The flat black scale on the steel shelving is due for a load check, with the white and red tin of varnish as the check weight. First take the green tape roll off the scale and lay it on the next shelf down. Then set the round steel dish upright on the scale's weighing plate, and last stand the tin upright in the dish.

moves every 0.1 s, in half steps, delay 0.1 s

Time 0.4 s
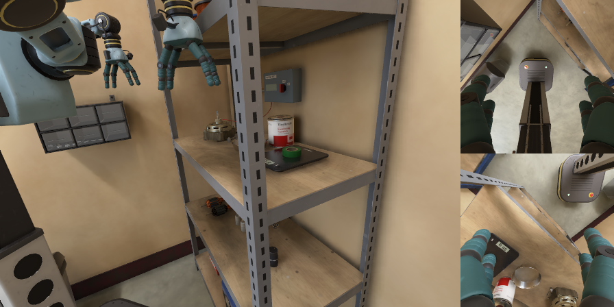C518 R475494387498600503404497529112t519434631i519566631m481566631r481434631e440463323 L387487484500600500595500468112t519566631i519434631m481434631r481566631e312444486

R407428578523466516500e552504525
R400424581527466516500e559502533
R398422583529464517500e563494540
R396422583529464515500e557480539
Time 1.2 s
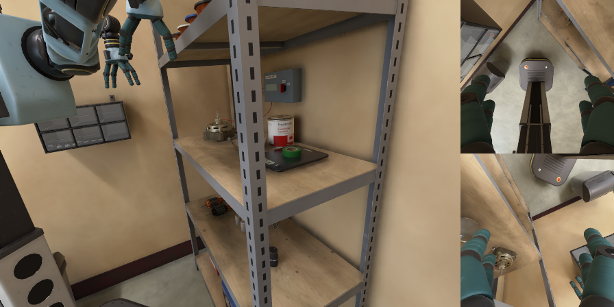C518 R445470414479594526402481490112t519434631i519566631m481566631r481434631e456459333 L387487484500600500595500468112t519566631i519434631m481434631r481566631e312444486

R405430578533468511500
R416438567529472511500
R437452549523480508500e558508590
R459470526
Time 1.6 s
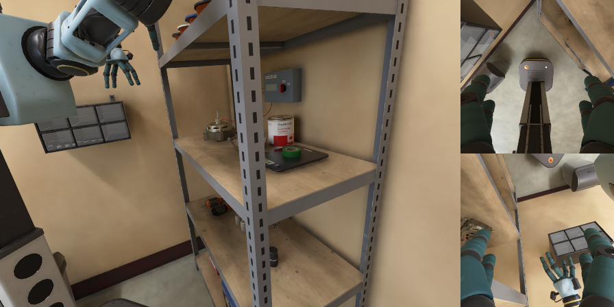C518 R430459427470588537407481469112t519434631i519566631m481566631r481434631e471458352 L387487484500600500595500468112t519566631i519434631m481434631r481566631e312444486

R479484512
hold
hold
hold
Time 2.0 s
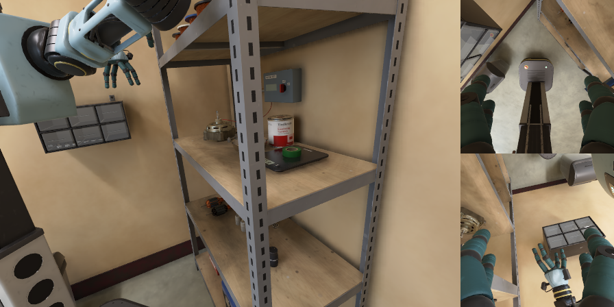C518 R427457428467586539408480467112t519434631i519566631m481566631r481434631e473458355 L387487484500600500595500468112t519566631i519434631m481434631r481566631e312443486

R496500500 L498500500
R496508500e502510502 L498508500e502510500
R496520498e502522502 L498520498e502522500
R496536498e500538500 L496538498e500538500
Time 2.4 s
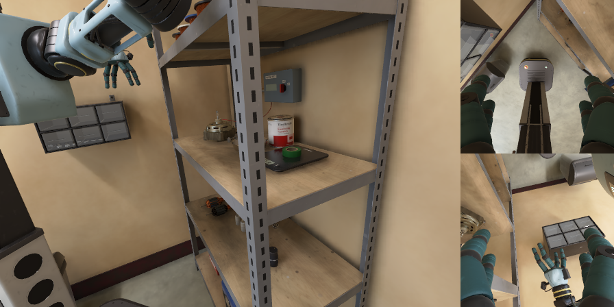C518 R427458429467586539408480467112t519434631i519566631m481566631r481434631e473460356 L387488484500600500595500468112t519566631i519434631m481434631r481566631e312445486

R498552498e500552498 L496552498e500550500
R498564498e498560496 L496564500e500560502
R498564498e498562496 L496562500e500560502
R496560498e500558498 L496558498e500558500
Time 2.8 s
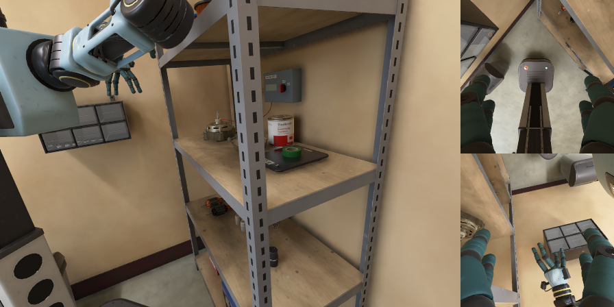C518 R427466429467586539408480466112t519434631i519566631m481566631r481434631e473466355 L387496484500600500595500468112t519566631i519434631m481434631r481566631e312451486

R496558498e500558500 L496558498e500558500
R496556498e500558502 L496556498e502558500
R496556498e502558502 L498556498e502558500
R498554498e502556502 L498554498e502556500
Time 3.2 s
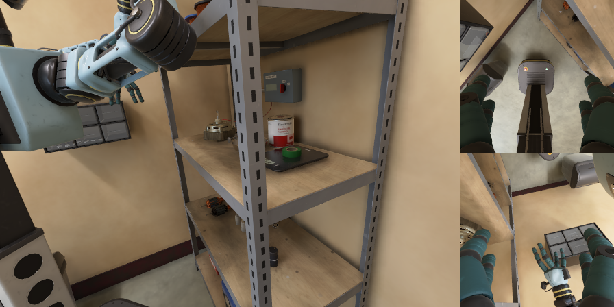C518 R427476429467586539408480467112t519434631i519566631m481566631r481434631e473475355 L387505484500600500595500468112t519566631i519434631m481434631r481566631e311460486

R498552498e500552502 L498552498e502554500
R496550498e500552502 L496550500e500552500
R496550498e500552502 L496550500e500552500
R496550498e500552502 L496550500e500552500
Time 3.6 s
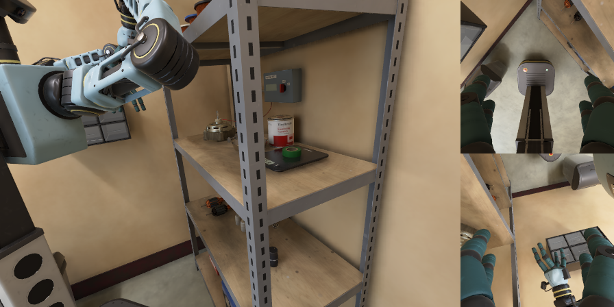C518 R427484429467586539408480467112t519434631i519566631m481566631r481434631e473484355 L387514484500600500595500468112t519566631i519434631m481434631r481566631e312469486

R496544500e502548504 L498544498e502550498
R498532500e501540508 L498532498e502542496
hold
hold
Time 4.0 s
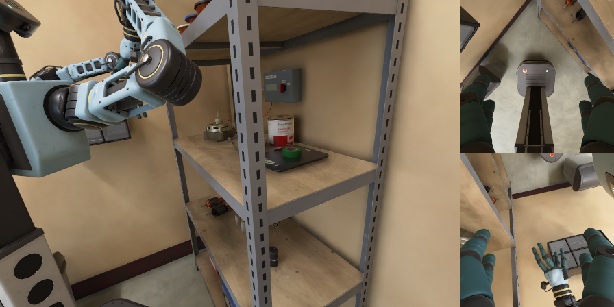C518 R427491429467586539408480467112t519434631i519566631m481566631r481434631e473493356 L387521484500600500595500468112t519566631i519434631m481434631r481566631e312478486

R496502498
hold
hold
hold
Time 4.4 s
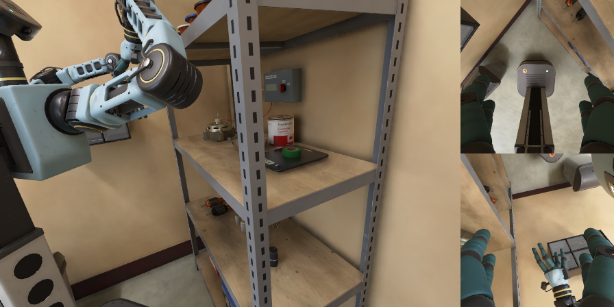C518 R427492428467586539408480467112t519434631i519566631m481566631r481434631e473493356 L387521484500600500595500468112t519566631i519434631m481434631r481566631e312478486

R514506497505496490500t500503500i500497500m500497500r500503500
R533512495510492481500t500512500i500488500m500488500r500512500
R553520491515486471500t500512500
R567526488517484463500t500511500i500489500m500489500r500511500 L496500498
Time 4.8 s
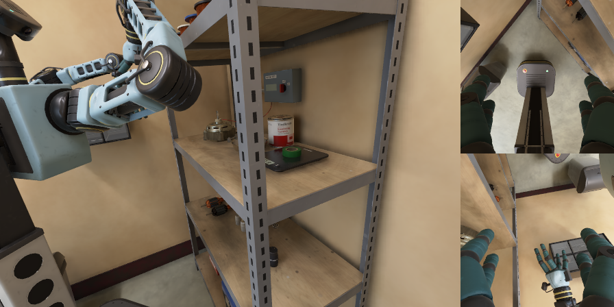C518 R431493429471587541408486464101t519442632i519559632m481559632r481441632e473494355 L387521484500600500595500468112t519566631i519434631m481434631r481566631e312478486

R575530487518482457500t500504500i500497500m500497500r500503500
R579530487516480455500t500511500i500483501m500483501r500516501
R581532487514480453500t500504500i500497500m500497500r500503500
R583532489514480453500i500498499m500498499r500502499
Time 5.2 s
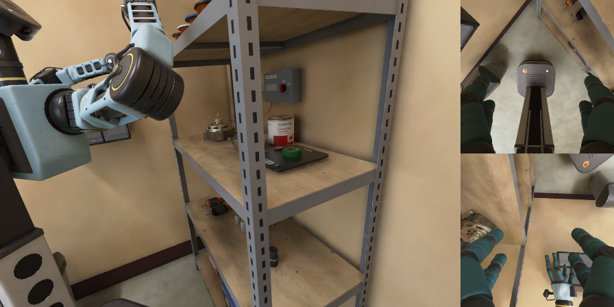C518 R443498427485587547412510454077t519453632i519547632m481547632r481453632e467496344 L387521484500600500595500468112t519566631i519434631m481434631r481566631e312478486

R585532490512480453500t500510500i500487499m500487499r500513499
R585532490510480451500t500499499i500500499m500500499r500500499
R583534489508480451500
R585534490506480450500t500494500
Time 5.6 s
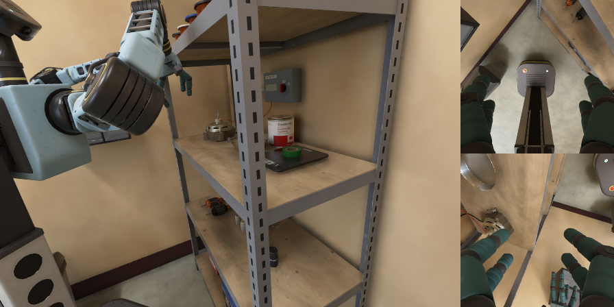C518 R457503426501585552423534446069t519456631i519542631m481542631r481458631e460500336 L387521484500600500595500468112t519566631i519434631m481434631r481566631e312478486

R585534490506480450500i500504500m500504500
R585534490504480450500
R587534490503482450500
R587534490501482450500e470526479 Le502498500
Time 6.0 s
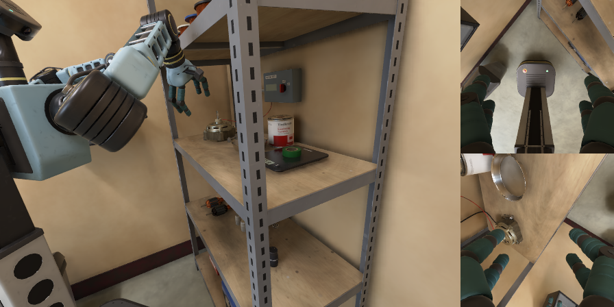C518 R472509425516581557442554440079t519452631i519547631m481547631r481453631e454504330 L387521484500600500595500468112t519566631i519434631m481434631r481566631e312478486

R587534490499482450500e473526484
R587534492497482447500
R589536492493484449500
R589536492491484449500
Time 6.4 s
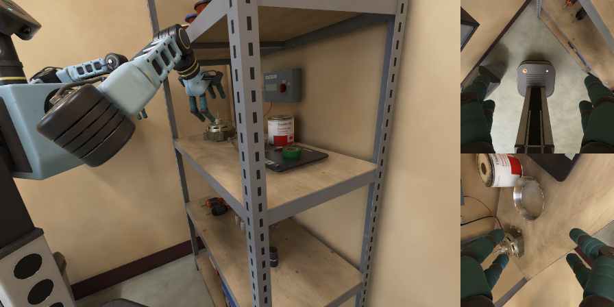C518 R489515424533574559468567434079t519452631i519548631m481548631r481453631e448509327 L387521484500600500595500468112t519566631i519434631m481434631r481566631e312478486

R591536492489484449500
R591536492487486449500
R591536494484486450500e500498500
R593536494482486452500e509498507
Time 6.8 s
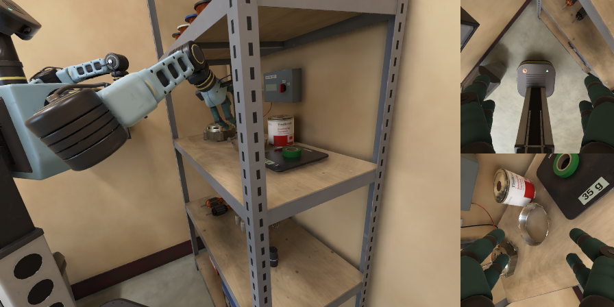C518 R502520423545568558489569428079t519452631i519548631m481548631r481453631e447509326 L387521484500600500595500468112t519566631i519434631m481434631r481566631e312478486

R593538496478486454500
R593538498476488454500
R591540498472490455500
R590540500468490457500
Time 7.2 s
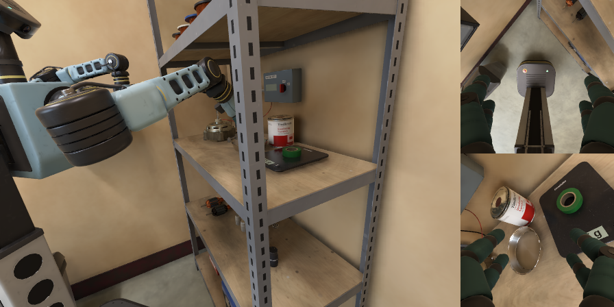C518 R519527423558561554514558420079t519452631i519548631m481548631r481453631e450507328 L387521484500600500595500468112t519566631i519434631m481434631r481566631e311477486

R588538502463492461500
R586538506461492466500e553484541
R582536507459496470500e556490545
R576534509454498476500
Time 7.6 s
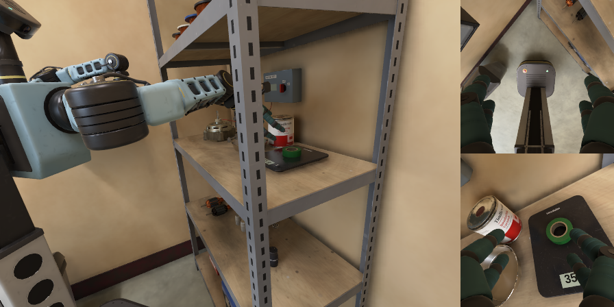C518 R532533423566559546526540412079t519452631i519548631m481548631r481453631e455505331 L387521484500600500595500468112t519566631i519434631m481434631r481566631e311478486

R567530512451500482500
R559526515451502488500
R545522514456504494500
R531516513464504499500
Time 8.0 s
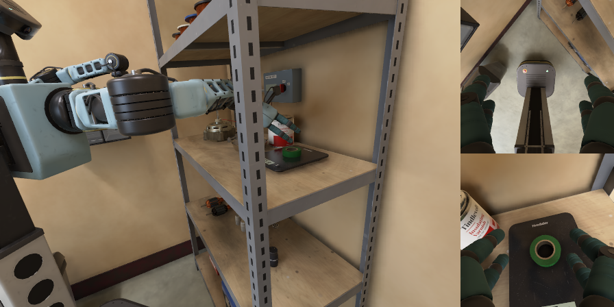C518 R543539425572562531529513405079t519452631i519548631m481548631r481453631e464503340 L387521484500600500595500468112t519566631i519434631m481434631r481566631e311478486

R517510510476504500500
hold
hold
hold
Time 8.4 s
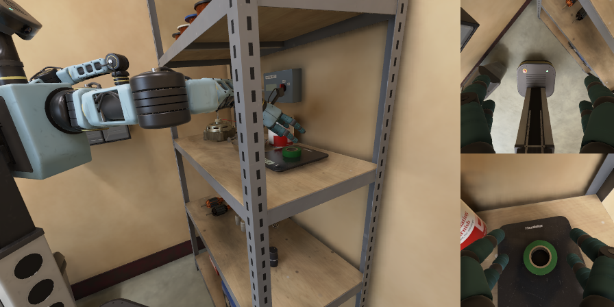C518 R547541427572566521527500404079t519452631i519548631m481548631r481453631e470502347 L387521484500600500595500468112t519566631i519434631m481434631r481566631e311478486

hold
hold
hold
R496496498
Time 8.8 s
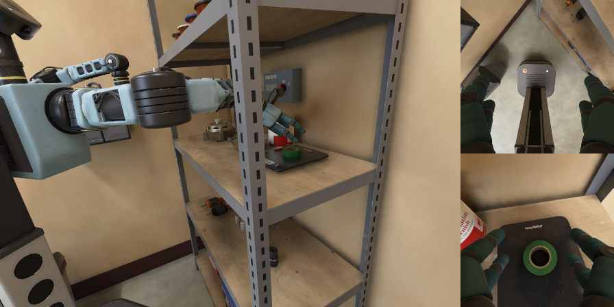C518 R547541427572566521527500404079t519452631i519548631m481548631r481453631e470502348 L387521484500600500595500468112t519566631i519434631m481434631r481566631e311478486

hold
hold
R496496498
hold
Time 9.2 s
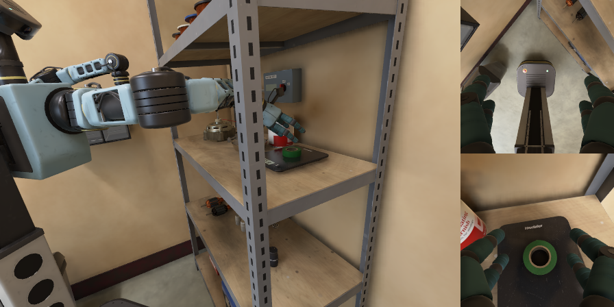C518 R547541426572566521527500404079t519452631i519548631m481548631r481453631e470502348 L387521484500600500595500468112t519566631i519434631m481434631r481566631e311478486

hold
R508528497
R518556496
R518572498
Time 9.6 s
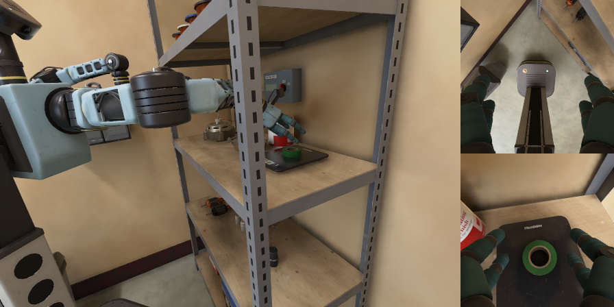C518 R547543426572566520527500404079t519452631i519548631m481548631r481453631e470502348 L387521484500600500595500468112t519566631i519434631m481434631r481566631e311478486

R512564499
R504542498
hold
R498506498
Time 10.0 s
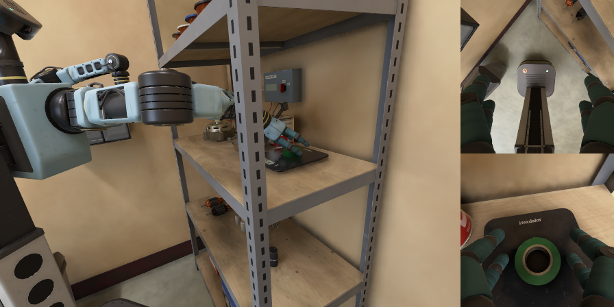C518 R550552426572566520527500404079t519452631i519548631m481548631r481453631e471502350 L387521484500600500595500468112t519566631i519434631m481434631r481566631e311478486

hold
hold
hold
Rt500511500i500489500m500489500r500513500
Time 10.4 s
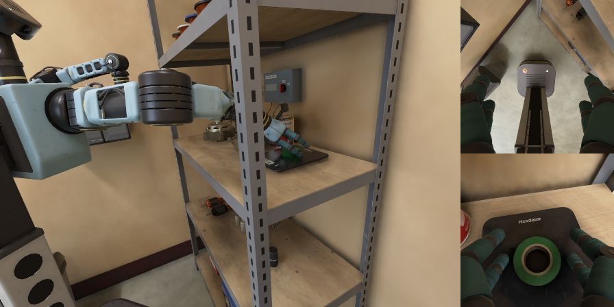C518 R550553426572566521527500404079t519452631i519548631m481548631r481453631e471502350 L387521484500600500595500468112t519566631i519434631m481434631r481566631e311478486

hold
Rt500511500i500489500m500489500r500512500
Rt500504500i500495500m500495500r500505500
Rt500505500i500495500m500500499r500501500
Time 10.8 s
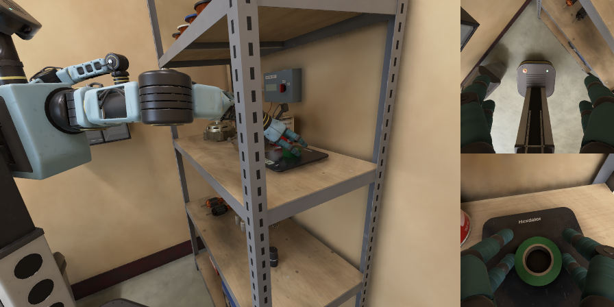C518 R550553426572566521527500404057t519464632i519537631m481538631r481464631e471502350 L387521484500600500595500468112t519566631i519434631m481434631r481566631e311478486

Ri500495500m500501500r500499500
Rt500503499i500495499m500494499r500506499
Rt500507498i500489498m500486499r500514498
Rt500511497i500483496m500479496r500521496
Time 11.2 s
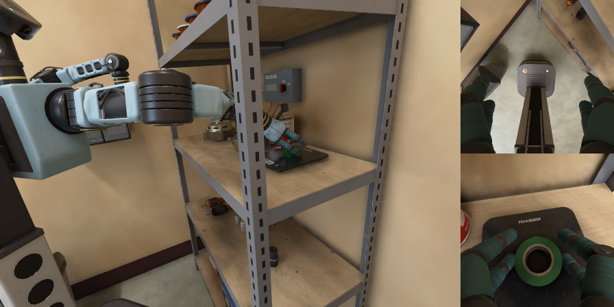C518 R550553426572566521527500404047t519468631i519532631m481538631r481465631e471502350 L387521484500600500595500468112t519566631i519434631m481434631r481566631e311478486

Rt500510498i500484496m500478496r500521496
R490486501500502500500t500495501i500507501m500494500r500503500
R480466504500502502500i500512503m500493500r500504500
R455450512497502508500m500492500e497504494
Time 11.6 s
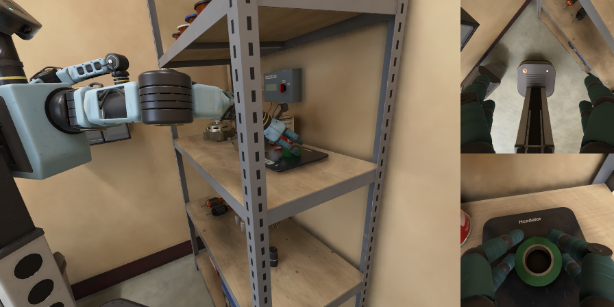C518 R549552426572566520527500404033t519473630i519523629m481537631r481465631e471502350 L387521484500600500595500468112t519566631i519434631m481434631r481566631e311478486

R424444523497500514500t500497501m500490500r500506500e498504498
R395448533494500520500m500490500r500507500e502502504
R374458541494500522500m500489499r500509499e507500513
R362468544494502526500m500489499r500510499e512504519
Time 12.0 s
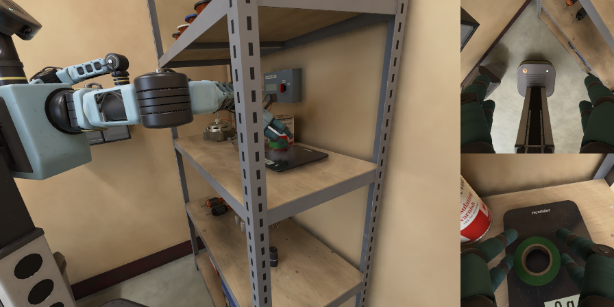C518 R538544430568571519526500404046t519468631i519531631m481535632r481463632e471503349 L387521484500600500595500468112t519566631i519434631m481434631r481566631e311478486

R355476545494502526500m500488499r500511499
R353482547493502528500m500488498r500512499
R353488547492500527500m500487498r500513499
R351492547492500527500r500514499
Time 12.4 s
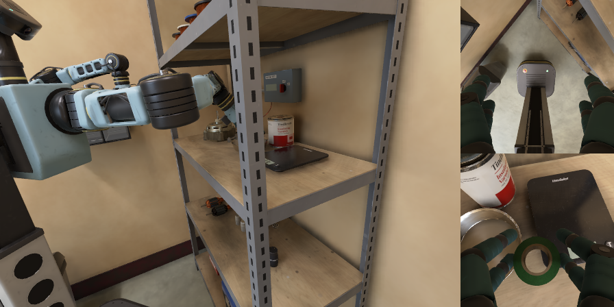C518 R512541438556582515525501403047t519468631i519531631m481535632r481463632e474503354 L387521484500600500595500468112t519566631i519434631m481434631r481566631e312478486

R351496547492500527500m500486498r500515498
R351500545492502527500r500516498
R352506543492502525500m500485497r500517497
R352510541492502525500m500484497
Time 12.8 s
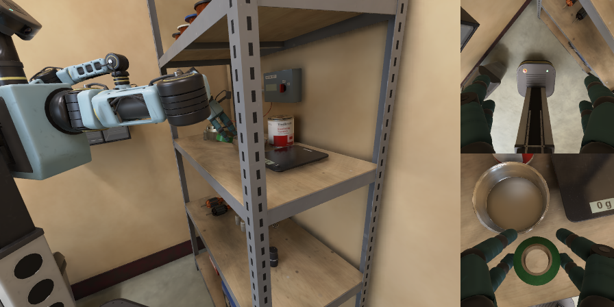C518 R492541445545588512525500403047t519468631i519531631m481535632r481464632e477503362 L387521484500600500595500468112t519566631i519434631m481434631r481566631e312478486

R350518539492502525500r500518497
R350526535490502523500m500483497r500519497
R353538531490504521500m500482496r500519496e513510606
R357552523488504519500r500520496e507512603
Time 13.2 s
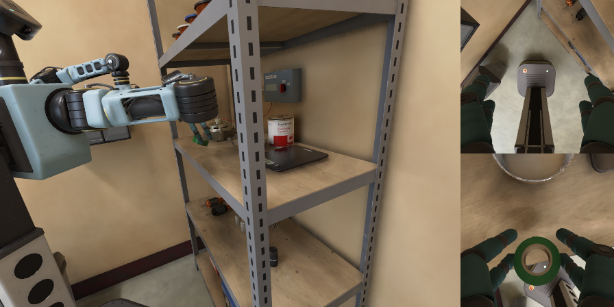C518 R465545451533594506524498403047t519468631i519531631m481535632r481464632e481505381 L387521484500600500595500468112t519566631i519434631m481434631r481566631e312478486

R364570514489504515500m500481496r500521496e499514598
R379590503487504509500m500480496r500521496e496528588
R398608491488506503500m500479495r500522495
R419624485490506497500r500523495
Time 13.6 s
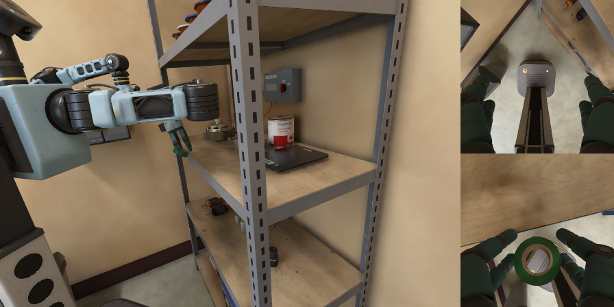C518 R448556453528596500522494403047t519468631i519531631m481535631r481465631e481507392 L387521484500600500595500468112t519566631i519434631m481434631r481566631e312478486

R437636484493506491500m500478495
R455644488495506486500m500477495r500524494
R469648491498506480500
R480650494502506476500m500476494r500525494
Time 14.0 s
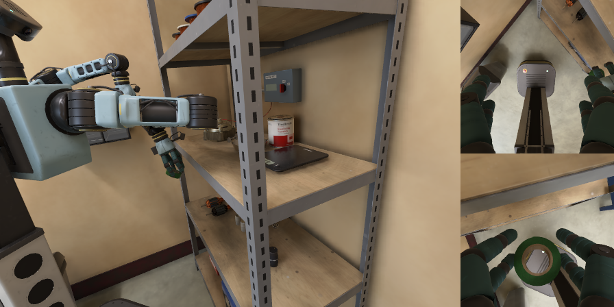C518 R438581451534594494517487402047t519468631i519531631m481535631r481465631e477519406 L387521484500600500595500468112t519566631i519434631m481434631r481566631e312478486

R492652497505506472500m500475494r500525494
R500652498507504470500r500526494
R508652501509504469500m500474494r500527493e450570546
R516650503509502467500m500473493
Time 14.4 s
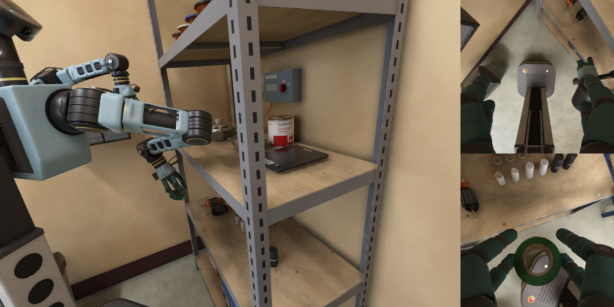C518 R438602451546588494512487402047t519468631i519531631m481535631r481465631e472528412 L387521484500600500595500468112t519566631i519434631m481434631r481566631e312478486

R522650506511502467500r500528493
R529648509511502467500m500472493
R539646514511504467500m500471492r500529492
R553638517513504469500
